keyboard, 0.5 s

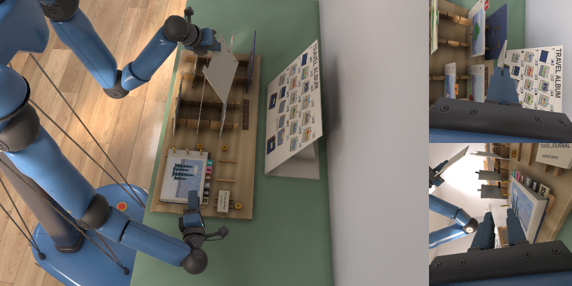R -62 1296 683, -4 16 99, 18 97 -15, 24. L 9 1088 1141, 54 73 42, 84 -49 -23, 2. Base. Camera 1399, 0 82 57, 100 0 0

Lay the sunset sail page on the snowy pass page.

R> d12 r90 w67 k8 l42 L> d23 f3 s92 k1 e4 l2 x1
